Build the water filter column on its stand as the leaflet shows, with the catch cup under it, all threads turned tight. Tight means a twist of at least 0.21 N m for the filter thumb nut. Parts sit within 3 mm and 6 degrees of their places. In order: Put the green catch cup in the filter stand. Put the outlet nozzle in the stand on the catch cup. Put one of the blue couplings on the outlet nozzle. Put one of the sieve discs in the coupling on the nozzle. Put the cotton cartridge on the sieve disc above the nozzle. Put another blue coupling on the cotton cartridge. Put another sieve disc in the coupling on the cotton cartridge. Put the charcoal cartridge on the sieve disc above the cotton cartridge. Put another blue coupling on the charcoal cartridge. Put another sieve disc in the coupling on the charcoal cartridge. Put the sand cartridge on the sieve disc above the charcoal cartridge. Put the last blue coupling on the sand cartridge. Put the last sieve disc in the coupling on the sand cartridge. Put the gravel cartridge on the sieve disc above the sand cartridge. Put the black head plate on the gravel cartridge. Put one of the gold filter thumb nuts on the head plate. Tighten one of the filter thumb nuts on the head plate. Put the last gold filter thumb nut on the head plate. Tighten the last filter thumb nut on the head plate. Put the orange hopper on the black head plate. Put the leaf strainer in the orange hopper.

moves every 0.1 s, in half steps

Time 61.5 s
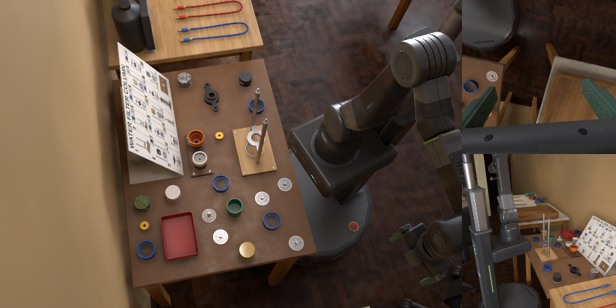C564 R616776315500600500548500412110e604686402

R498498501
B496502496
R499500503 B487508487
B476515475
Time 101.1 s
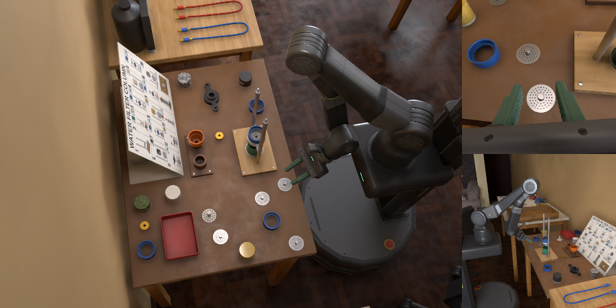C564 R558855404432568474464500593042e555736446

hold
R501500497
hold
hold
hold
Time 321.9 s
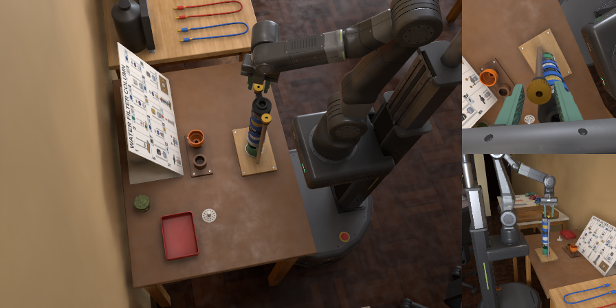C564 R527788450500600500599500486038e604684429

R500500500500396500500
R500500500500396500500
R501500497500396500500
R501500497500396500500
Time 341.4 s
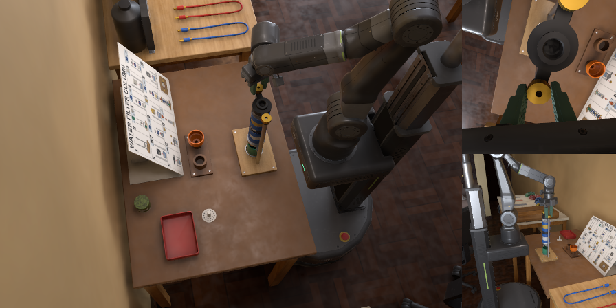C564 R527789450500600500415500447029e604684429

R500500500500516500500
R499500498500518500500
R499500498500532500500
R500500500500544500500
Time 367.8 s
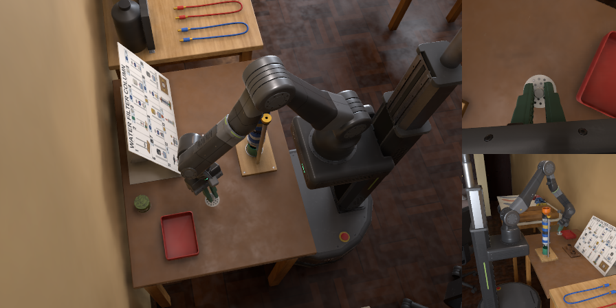C564 R493843382527591468424500435012e526713403

R521414554499498498500
R519412555
R516414554
R516414554
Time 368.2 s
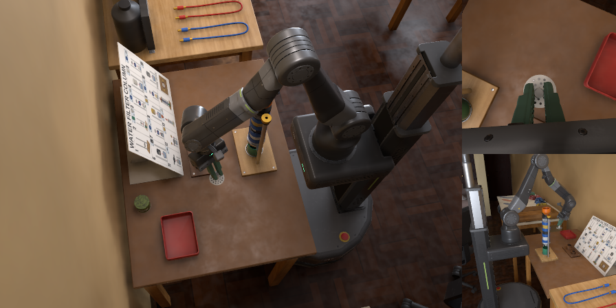C564 R497825394528590468425500434012e539701413

R517414556
R517414556
R517416556
R515416557
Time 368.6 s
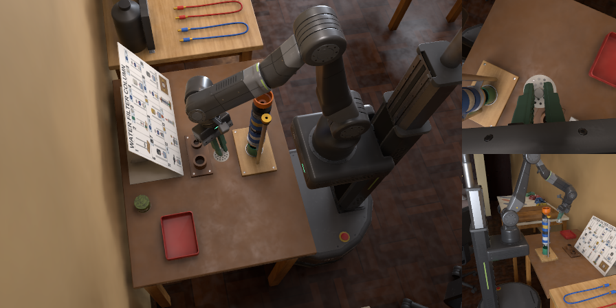C564 R500806406528590468425500434012e552692421

R515416557
R515416557
R517418556
R518418558
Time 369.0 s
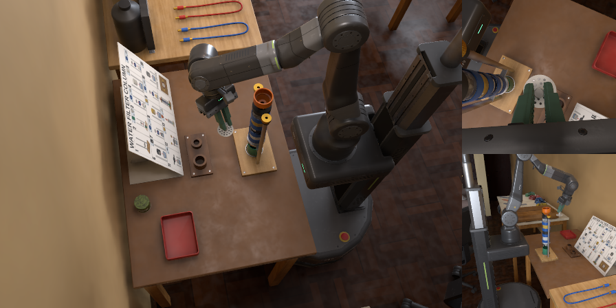C564 R503788419528590468425500434012e565688427

R521420561
R524422562
R531426563
R542438562502500499500
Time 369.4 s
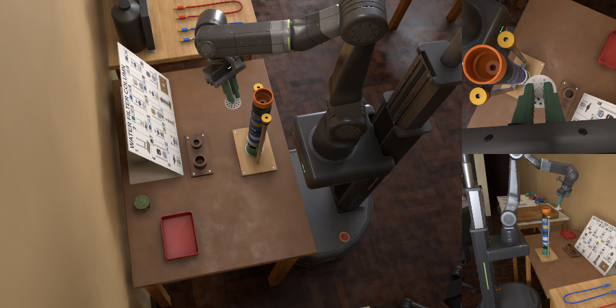C564 R509771433528590468425500434012e576685430

R551454558
R556474549
R556492540
R547502525
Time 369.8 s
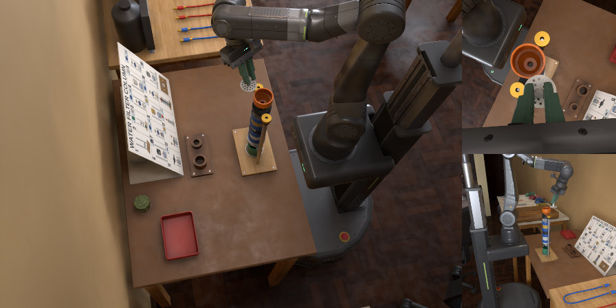C564 R520767443528590468424500434012e586684431

R531504514
R514504507
hold
hold
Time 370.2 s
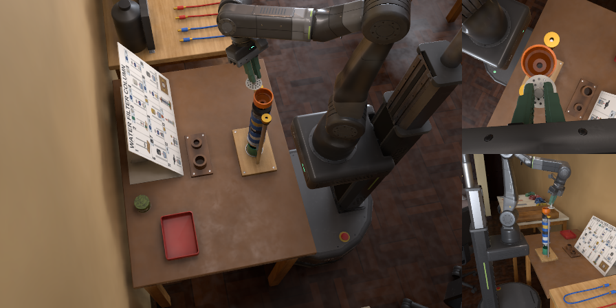C564 R523767444528591468425500434012e588684430

hold
hold
hold
R501500497
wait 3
R507500490
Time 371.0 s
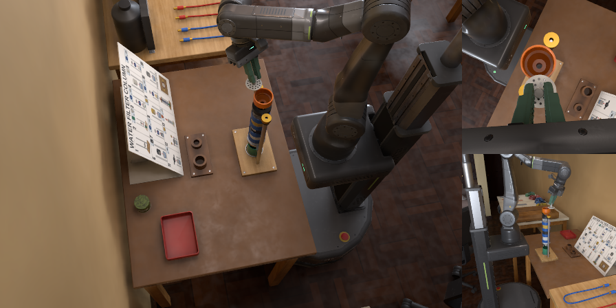C564 R523767444528591468425500434012e588684430

R514500483
R523498474501502502500
R528498470
R526500470
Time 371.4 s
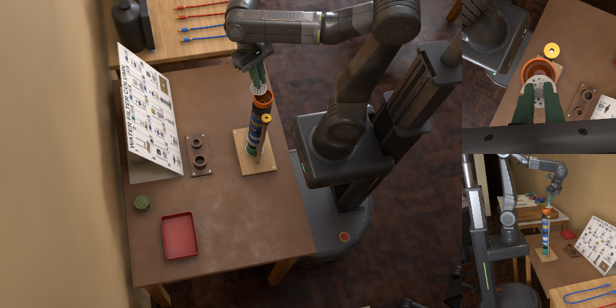C564 R527767439527591468424500435012e595684429

R518504476
R510506484
R507508490
R503508497
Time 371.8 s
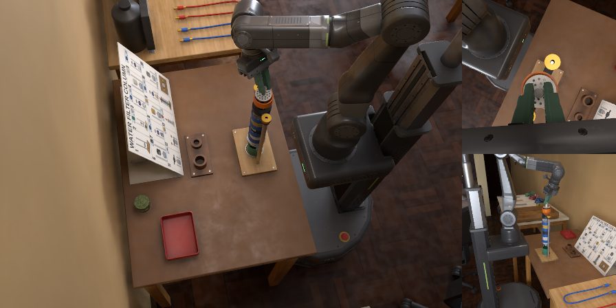C564 R530769435527591468424500435012e598684429

R502510499
R500516500
R500520500
R500522500
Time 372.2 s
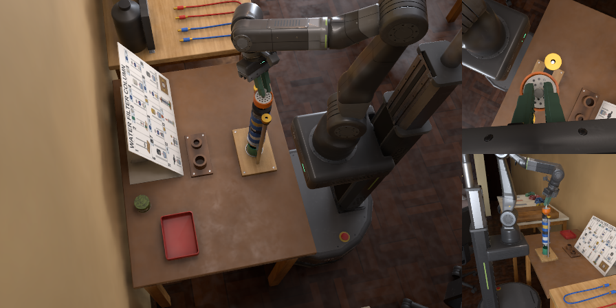C564 R530772435527591468424500435012e597684429

R500522500
R500516500
R502508499
hold
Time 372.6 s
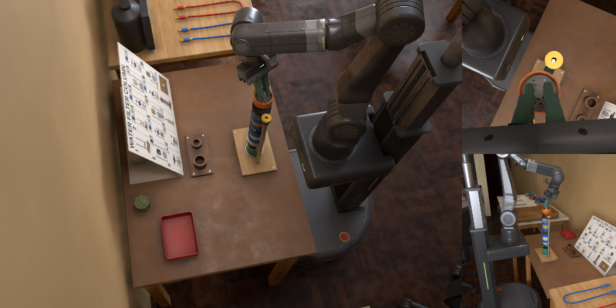C564 R530776435527591468424500435012e595684429

hold
hold
R500500500500500500510
hold
hold
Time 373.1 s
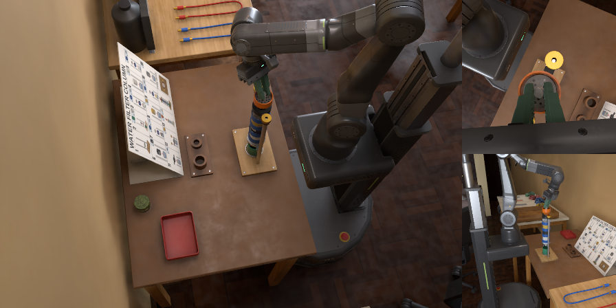C564 R530776435527591468424500435012e595684429

hold
hold
hold
R498494501
R495486504
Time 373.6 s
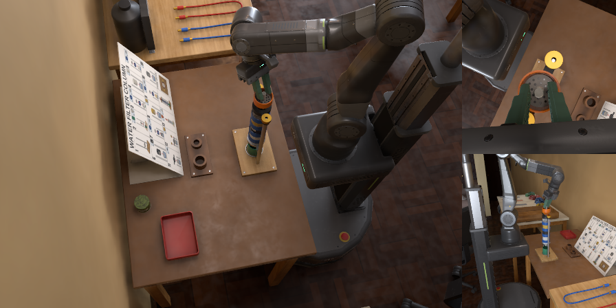C564 R530775436527591468424500435022e595684429

R493470510
R489452514
R486436517500500500540
R482424519500500500540
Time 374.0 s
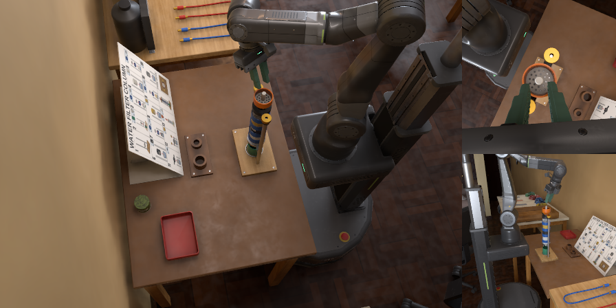C564 R527763439527591468424500435022e596684429

R484422518500500500540
R485432516499500498540
R491448513499500498540
R493466510500500500540
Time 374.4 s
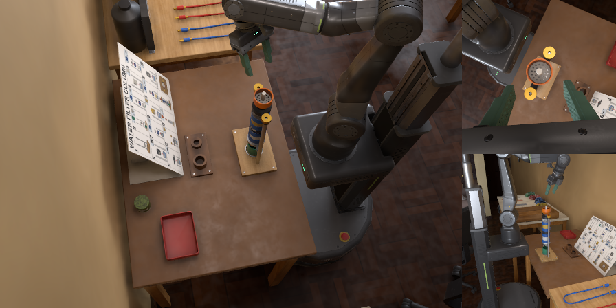C564 R524750442527591468424500435061e595684429

R495480504500500500540
R498492501500500500540
R499498498500500500525
R502500499
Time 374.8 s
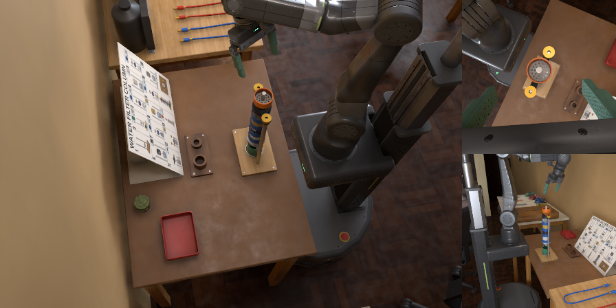C564 R524748443527591468424500435109e594684429

hold
hold
hold
hold
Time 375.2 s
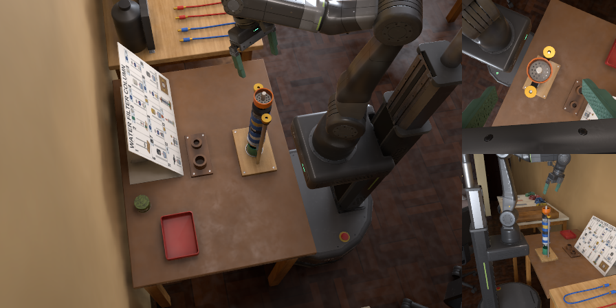C564 R524748443527591468424500435109e594684429

hold
hold
hold
hold
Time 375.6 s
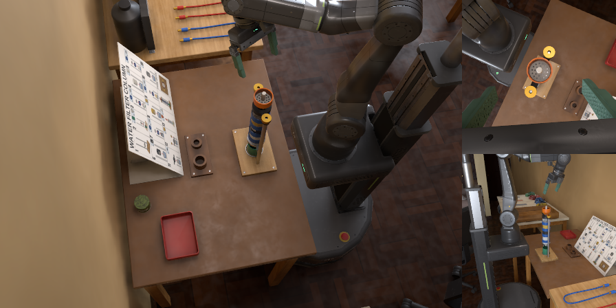C564 R524748443527591468424500435109e594684429

done
